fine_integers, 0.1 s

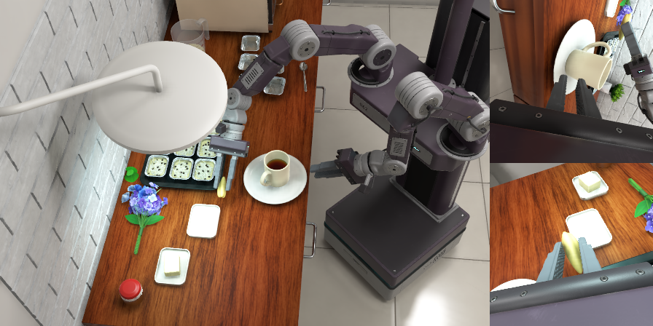R 668 -188 89, 62 45 -64, 60 -80 3, 26. L 415 -48 82, 47 -71 -53, 30 -44 85, 17. Camera 1185 741 1623, -32 -50 -80, -79 61 -6
66762,-18846,8947,-24996,-8550,-11826,2589,41464,-4776,8164,20502,6276,3476,1739

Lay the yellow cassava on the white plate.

61193,-19893,8756,-24497,-9665,-11822,2502,41460,-4755,8173,20512,6284,3496,1739
